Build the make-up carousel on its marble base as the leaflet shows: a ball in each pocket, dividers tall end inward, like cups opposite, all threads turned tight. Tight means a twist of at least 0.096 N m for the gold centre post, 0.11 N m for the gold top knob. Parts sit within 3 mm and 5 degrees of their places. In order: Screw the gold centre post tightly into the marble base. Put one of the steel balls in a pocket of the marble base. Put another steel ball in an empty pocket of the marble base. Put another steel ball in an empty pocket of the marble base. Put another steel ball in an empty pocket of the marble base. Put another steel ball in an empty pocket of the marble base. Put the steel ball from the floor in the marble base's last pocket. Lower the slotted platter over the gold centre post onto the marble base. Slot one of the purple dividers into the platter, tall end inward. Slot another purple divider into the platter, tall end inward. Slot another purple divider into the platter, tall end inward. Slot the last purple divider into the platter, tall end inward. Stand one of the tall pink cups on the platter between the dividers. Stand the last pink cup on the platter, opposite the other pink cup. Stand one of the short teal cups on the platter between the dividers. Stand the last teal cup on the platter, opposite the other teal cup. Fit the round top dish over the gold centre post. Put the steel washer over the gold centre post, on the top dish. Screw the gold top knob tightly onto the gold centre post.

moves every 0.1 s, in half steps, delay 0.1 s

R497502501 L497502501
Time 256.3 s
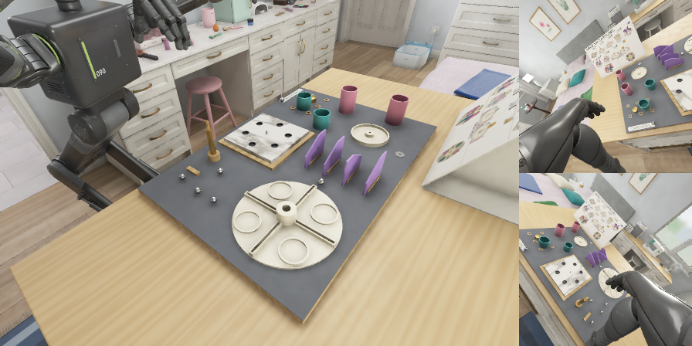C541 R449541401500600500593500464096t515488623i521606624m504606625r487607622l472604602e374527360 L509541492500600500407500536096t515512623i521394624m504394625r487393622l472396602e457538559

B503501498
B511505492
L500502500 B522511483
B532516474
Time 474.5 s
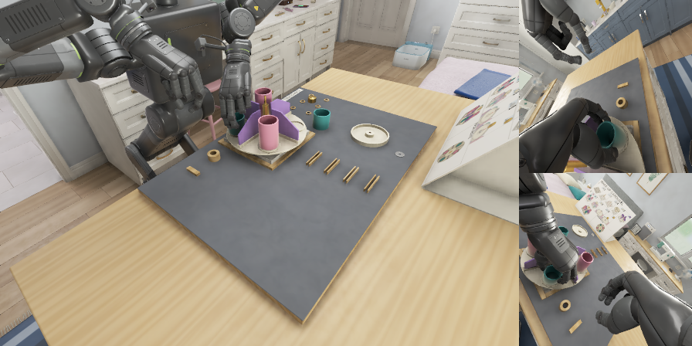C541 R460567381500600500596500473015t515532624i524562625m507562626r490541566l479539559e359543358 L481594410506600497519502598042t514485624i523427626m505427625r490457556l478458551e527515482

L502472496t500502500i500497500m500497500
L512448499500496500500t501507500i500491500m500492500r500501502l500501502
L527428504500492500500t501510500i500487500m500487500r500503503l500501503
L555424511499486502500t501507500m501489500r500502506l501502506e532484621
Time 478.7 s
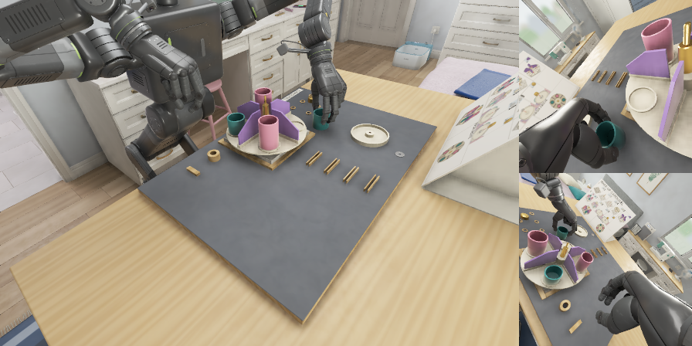C541 R460567381500600500596500473015t515532624i524562625m507562626r490541566l479539559e358543358 L541603426500600500467500594042t515484625i523427626m506426626r490460566l479461559e542528517

L493474496t501490499i500502499m500504499r500500499l500500499
L479452488t501484498i500503499m500507498r500500497l500500497
L462438477t501483498i499506499m500508498l501500497
L435440459i499507499r500500497e487472509
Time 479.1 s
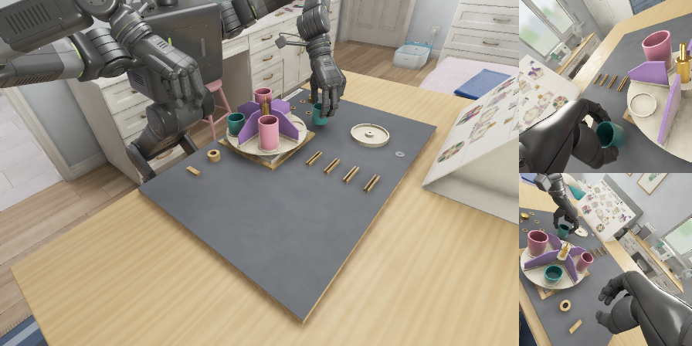C541 R460567381500600500596500473015t515532624i524562625m507562626r490541566l479539559e358543358 L539596424500600500467500594040t515483624i524427625m506427625r490460564l478461558e541526517

L417458448i499508499m500509498r500500497l501499498e486472488
L415482447l501499498e489482481
L431500455r500500497l500500498e497496492
L458514472r500500497l500500498
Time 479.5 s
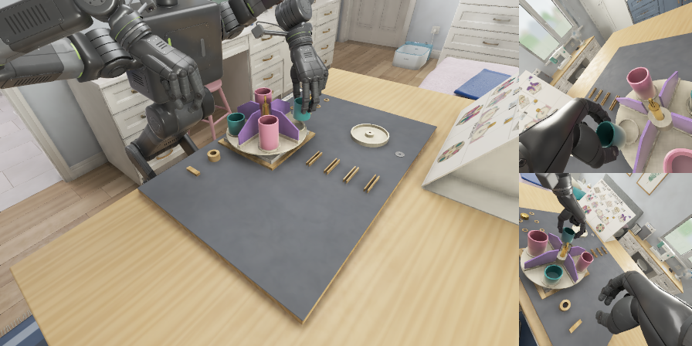C541 R460567381500600500596500473015t515532624i524562625m507562626r490541566l479539559e358543358 L526589416500600500467500594040t515482625i524428626m507427626r490460561l479460555e537518506

L479520488
L493514496r500499498l500499498
L496508498
hold
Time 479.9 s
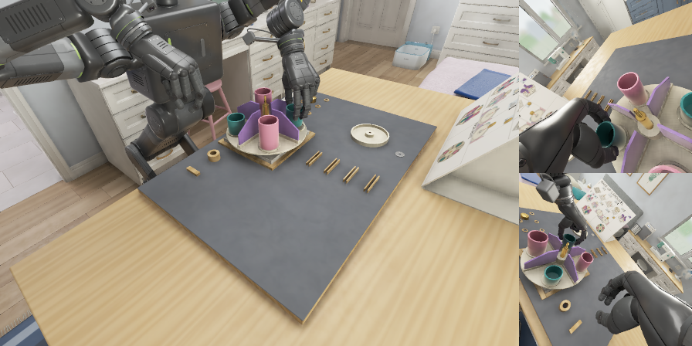C541 R460567381500600500596500473015t515532624i524562625m507562626r490541566l479539559e359543358 L520591413500600500467500594040t515483625i524428626m507427626r491460558l479460553e535518500

Lr499499499l500499499
hold
hold
Lr500499499l500499499
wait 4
